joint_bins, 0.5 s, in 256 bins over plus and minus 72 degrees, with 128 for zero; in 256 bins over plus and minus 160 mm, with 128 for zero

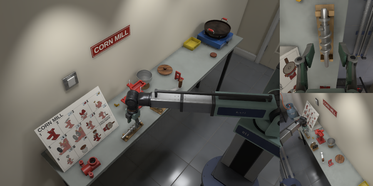R joints 59 85 133 133 0 -85 121, 423 -620 79, 0 0 -100, 0 100 0, 51. Torso joints 701. Base. Camera 1043 -34 1275, -51 -44 -74, -65 76 0

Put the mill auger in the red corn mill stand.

128 124 130 130 128 132 129 137 128 128 128 128
